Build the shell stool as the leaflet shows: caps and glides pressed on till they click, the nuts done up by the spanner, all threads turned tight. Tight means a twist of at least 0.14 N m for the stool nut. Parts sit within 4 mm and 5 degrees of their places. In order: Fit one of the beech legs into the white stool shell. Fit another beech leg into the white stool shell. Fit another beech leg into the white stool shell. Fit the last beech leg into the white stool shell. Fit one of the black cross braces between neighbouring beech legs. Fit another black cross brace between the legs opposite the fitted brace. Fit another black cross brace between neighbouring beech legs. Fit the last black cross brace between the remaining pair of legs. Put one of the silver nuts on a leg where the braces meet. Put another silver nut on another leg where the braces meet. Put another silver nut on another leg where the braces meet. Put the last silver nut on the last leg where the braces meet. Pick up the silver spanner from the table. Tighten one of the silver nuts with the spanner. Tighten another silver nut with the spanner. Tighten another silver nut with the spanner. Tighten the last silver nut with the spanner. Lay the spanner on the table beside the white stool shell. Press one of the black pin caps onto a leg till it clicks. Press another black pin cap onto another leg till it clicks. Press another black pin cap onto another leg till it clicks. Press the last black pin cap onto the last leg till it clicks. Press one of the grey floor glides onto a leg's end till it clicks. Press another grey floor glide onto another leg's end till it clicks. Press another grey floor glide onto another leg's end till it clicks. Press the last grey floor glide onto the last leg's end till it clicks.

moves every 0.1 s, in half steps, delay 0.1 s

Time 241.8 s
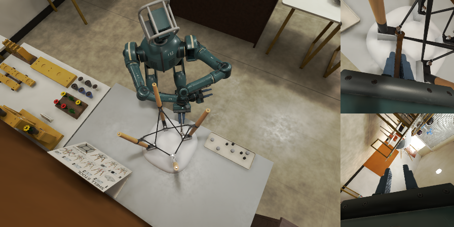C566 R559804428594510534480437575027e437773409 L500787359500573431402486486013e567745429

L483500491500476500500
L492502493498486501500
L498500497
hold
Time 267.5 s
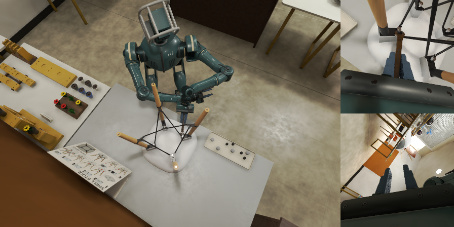C566 R559804428594510534480437575027e437773409 L504787360486573433401488506013e576757433

L478504499497478499500
L473502497497470499500
L474498494500466500500
L479498491500470500500
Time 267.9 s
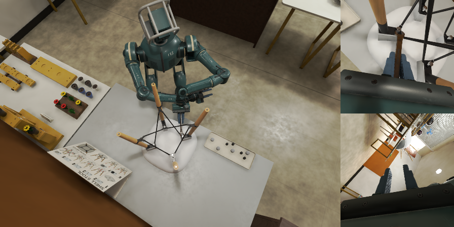C566 R559804428594510534480437575027e437773409 L499787359504573432403488481013e566756426

L483500491500476500500
L492502491498484501500
L500502493
L510500497500508500500
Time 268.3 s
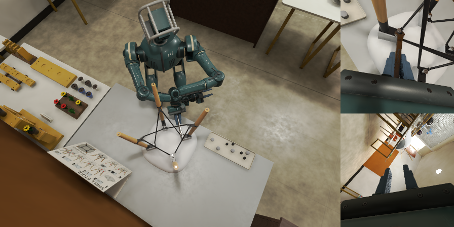C566 R559804428594510534480437575027e437773409 L497788358511573432405487472013e560756423

L519498501500520500500
L527498503500534500500
L534498503500544500500
L538498501502550499500
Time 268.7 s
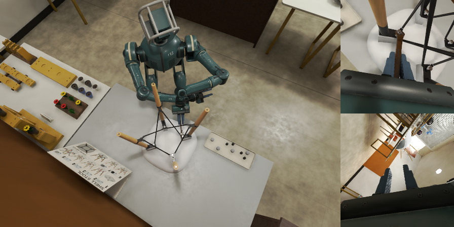C566 R559804428594510534480437575027e437773409 L503787358493573432401487497013e572758430

L537498497502550499500
L538500494499552498500
L539500487499554498500
L536500486499552498500
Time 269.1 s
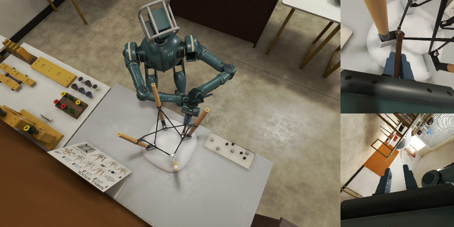C566 R559804428594510534480437575027e437773409 L511787356465573441408486537013e583760440

L533500481499552498500
L530504480498550497500
L525504483496544498500
L517504497496526498500
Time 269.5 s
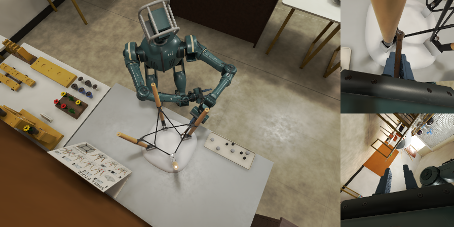C566 R559804428594510534480437575027e437773409 L518788352445572458429487569013e582764440

L509500511499504498500
L491494524501474497500e518482520
L475494528501452497500e519470521
L463496528499442498500e505476504
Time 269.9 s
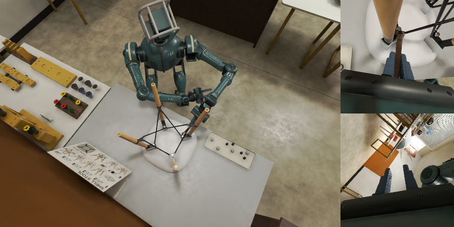C566 R559804428594510534480437575027e437773409 L516787357454573450419488558013e585761443

Re500502500 L457498522500440500500e486500483
Re500500500 L452498514500438500500e465520460
Re500500500 L455502505498438501500e449516447
L466502501498454501500
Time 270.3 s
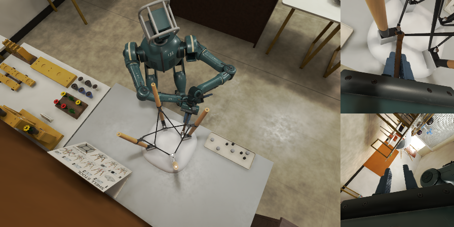C566 R559804428594510534480437575027e437773409 L506787360480573434402488516013e578762436

L486502499498478501500
hold
hold
hold
L488500500500488500500
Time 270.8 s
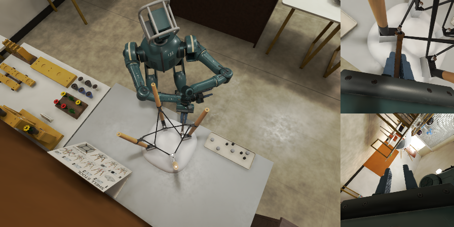C566 R559804428594510534480437575027e437773409 L504788360487572432401488506013e576762433

L478498499502476499500
L473498497502470499500
L476498495500468500500
L479500491497470499500
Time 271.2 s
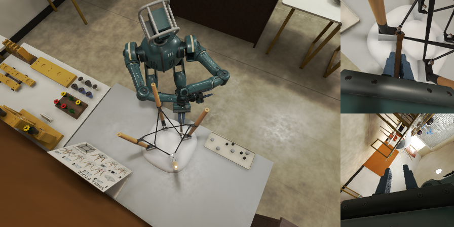C566 R559804428594510534480437575027e437773409 L500787360499573432401488488013e566761426

L483500491499474498500
L491500492500484500500
L500500493
L510500497498506501500
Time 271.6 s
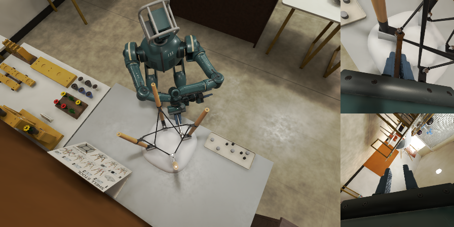C566 R559804428594510534480437575027e437773409 L497788358511573432405488472013e559760422

L516498500500518500500
L527498503501534502500
L537498504501546502500
L540500502500552500500
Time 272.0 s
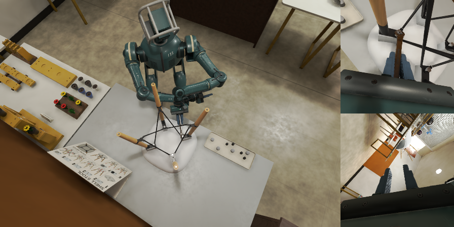C566 R559804428594510534480437575027e437773409 L502787358496573432401487491013e572762430

L537498497501550497500
L537500492499550498500
L537500488499552498500
L538502485499554498500
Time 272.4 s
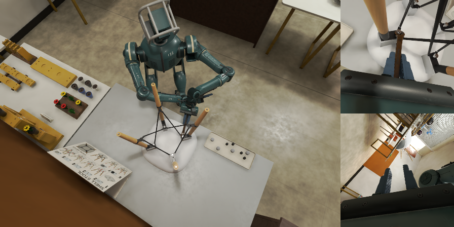C566 R559804428594510534480437575027e437773409 L510787357469573439406486532013e582764439

L534502483499552498500
L530502480499550498500
L524502482498544497500
L516502495496526498500
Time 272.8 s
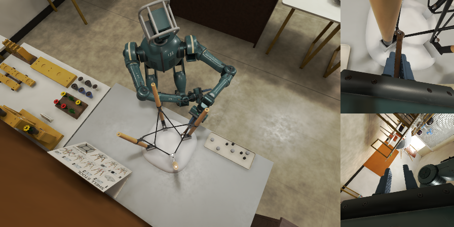C566 R559804428594510534480437575027e437773409 L517787353447573457427486567013e582767439

L507500512498502497500
L492498526499474498500
L473496529499452498500
L463496528500442500500
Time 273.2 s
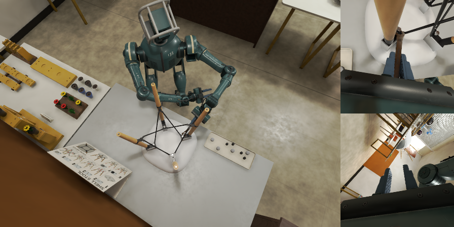C566 R559804428594510534480437575027e437773409 L517788356451573452422488562013e585765442

L457498522500438500500e481494479
L452500514500436500500e463502459
L454500504500438500500e449496447
L468502500498456501500
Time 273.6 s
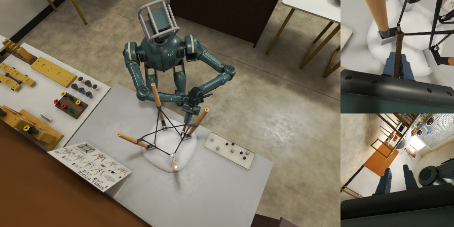C566 R559804428594510534480437575027e437773409 L507787360478573435403488520013e578764435

L486500499498480501500
hold
hold
L498500501500498500500
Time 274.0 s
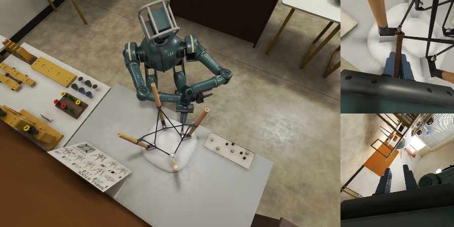C566 R559804428594510534480437575027e437773409 L504787360487572432401488506013e575764433

L488500500500488500500
L478498499500478500500
L475500496500470500500
L475500493500468500500
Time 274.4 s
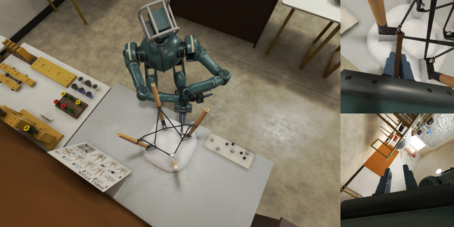C566 R559804428594510534480437575027e437773409 L501787360495573431401488494013e568763427

L479498491500470500500
L483498491500476500500
L491500492498484501500
L500502493498494501500
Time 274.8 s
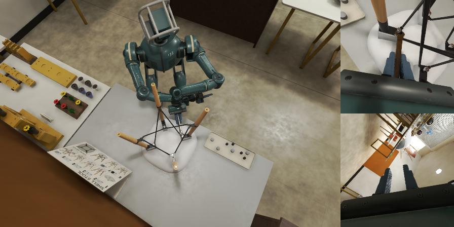C566 R559804428594510534480437575027e437773409 L497787358510573432405488472013e559762422

L510500497500508500500
L517498502500520500500
L527498503500534500500
L534498503500544500500
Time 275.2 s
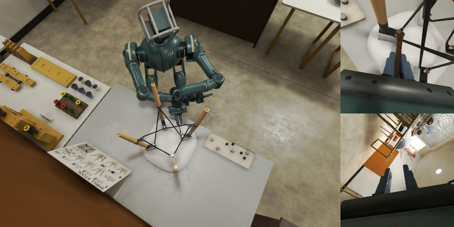C566 R559804428594510534480437575027e437773409 L499787358503573431402487482013e566763426

L538500501500550500500
L540500498500552500500
L538500494500552500500
L537498488501552497500
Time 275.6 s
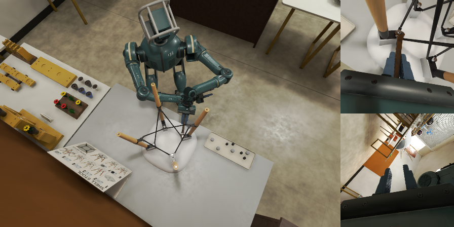C566 R559804428594510534480437575027e437773409 L508787358475572436403486522013e580766438

L537500484498554497500
L533500481499552498500
L530502480499550498500
L525504483496544498500
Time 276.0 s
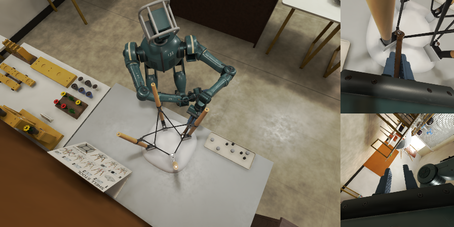C566 R559804428594510534480437575027e437773409 L515787354451573452421486559013e582768440

L516504495496526498500
L507500512499502498500
L492496526499474498500
L475494528501454497500
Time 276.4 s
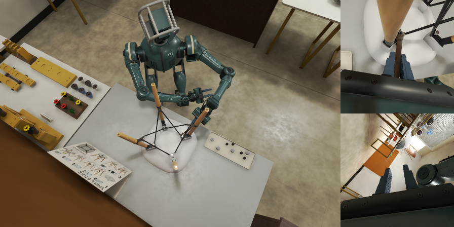C566 R559804428594510534480437575027e437773409 L518787354446573457428487568013e584768441

L462496526501442497500
L456500523500436500500e486496483
L453500515498436501500e465506463
L454500504500438500500e446502446
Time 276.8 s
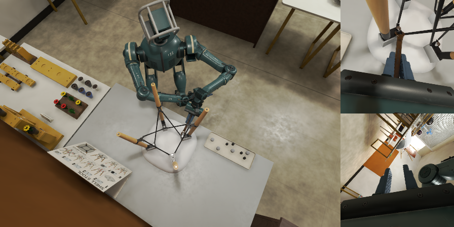C566 R559804428594510534480437575027e437773409 L510787360470573438406488531013e581766438

L467500498500456500500e454494455
L486502499498480501500
L498500501
hold
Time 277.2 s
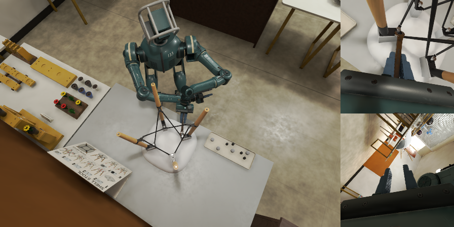C566 R559804428594510534480437575027e437773409 L504788360487572432401488506013e575766432

hold
L496500500500494500500
L484500500500482500500
L475500496500472500500
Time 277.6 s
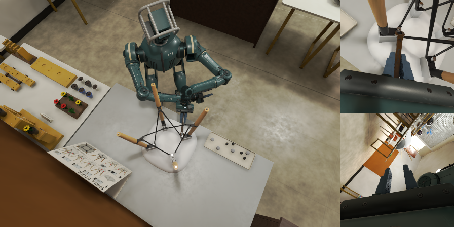C566 R559804428594510534480437575027e437773409 L503787360489572432401487502013e572766430

L474500494499466498500
L477500492500468500500
L481500490500472500500
L488498491500480500500
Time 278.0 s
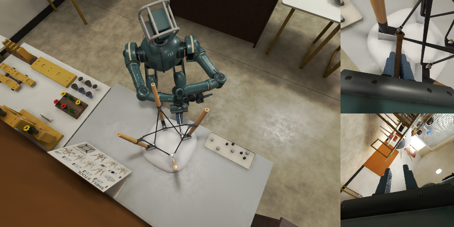C566 R559804428594510534480437575027e437773409 L498788359506573432403488478013e561764423

L495498491500488500500
L507500496498502501500
L514502501498516501500
L524500502500530500500
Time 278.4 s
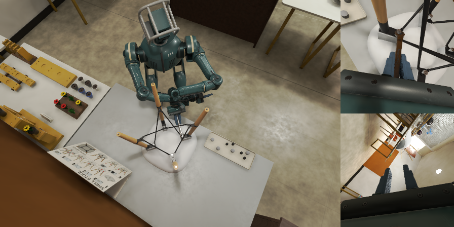C566 R559804428594510534480437575027e437773409 L498788358509572432404488474013e561765423

L530496504502540499500
L537498504500548500500
L539500500500552500500
L539500496500552500500
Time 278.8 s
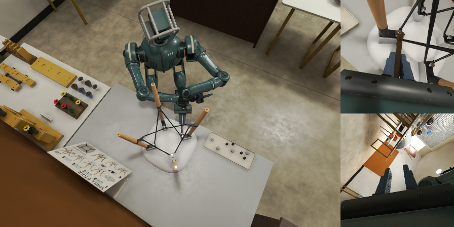C566 R559804428594510534480437575027e437773409 L505787358485572433401487507013e576767434

L538498490501552497500
L536500486498552497500
L536500482499554498500
L533502481499552498500
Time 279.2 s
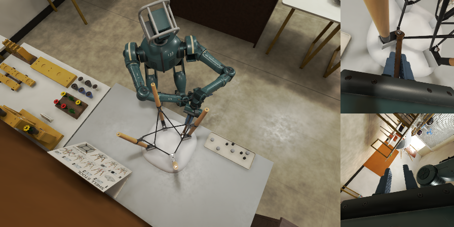C566 R559804428594510534480437575027e437773409 L513787356459573445413486547013e583768440

L526502481498548497500
L520504491496534498500
L512502505
L498498520499486498500
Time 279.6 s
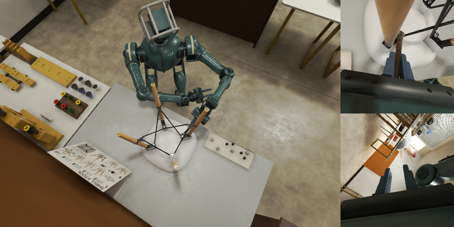C566 R559804428594510534480437575027e437773409 L518788353444572460432487572013e581770439

L481494527499460498500
L466496529502444499500
L455498526502436499500e488502486
L453498518500434500500e467514466
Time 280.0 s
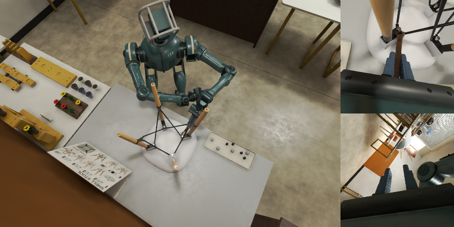C566 R559804428594510534480437575027e437773409 L513787359461573444412488547013e583768441

L454502508498436501500
L463502500498448501500
L480500498498472501500
L496500500500492500500
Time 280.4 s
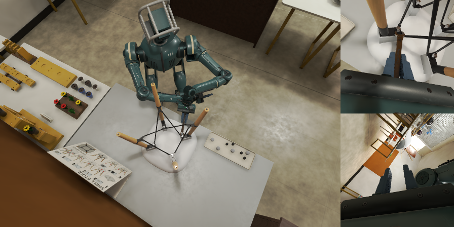C566 R559804428594510534480437575027e437773409 L504787360486572432401488508013e574769432

hold
hold
L489498497500488500500
L477498497500474500500
